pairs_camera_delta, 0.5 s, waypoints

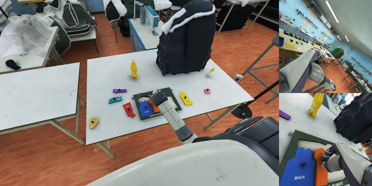R 106 63 793, 3 62 79, 18 -78 61, 3, tips 16 37 124, 24 54 126, 6 55 125, -10 42 58, -22 40 53. L -659 194 -55, -98 16 6, -7 -71 70, 96, tips 15 12 123, 21 -106 124, 4 -106 125, -13 -107 122, -28 -104 102. Head -24 52. Camera 711, 0 -61 -79

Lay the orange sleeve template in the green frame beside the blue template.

R: position x=-2 y=+0 z=+3 rotation rx=+1.0 ry=-3.1 rz=-1.1 grip=-3 thumb thumb_x=+0 thumb_y=+5 thumb_z=-1 index index_x=+0 index_y=-2 index_z=+0 middle middle_x=+1 middle_y=-4 middle_z=-2 ring ring_x=+0 ring_y=+0 ring_z=-1 little little_x=+0 little_y=+0 little_z=-1 | L: position x=+0 y=+0 z=+0 | head pan=+0.1 tilt=+0.0
